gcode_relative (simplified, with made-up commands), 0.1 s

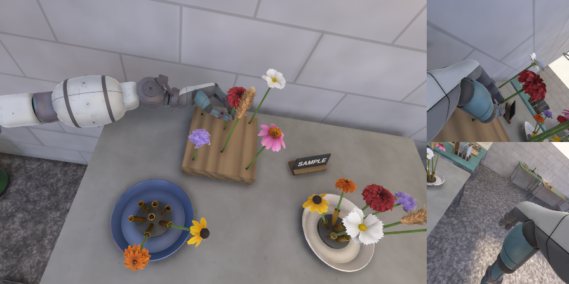R 691 68 1270, 0 0 -100, 100 0 0, 119, tips 21 -14 152, 30 130 154, 6 130 155. L 725 860 981, 94 -32 -13, -32 -95 3, 2, tips 21 -44 153, 30 -65 155, 5 -67 155. Base. Camera 744 377 1567, -5 53 -85, 94 31 14

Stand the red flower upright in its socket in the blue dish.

T2 G91 G1 X0.2 Y0.1 Z14.5 A0.0 B0.0 C0.0 S0.0
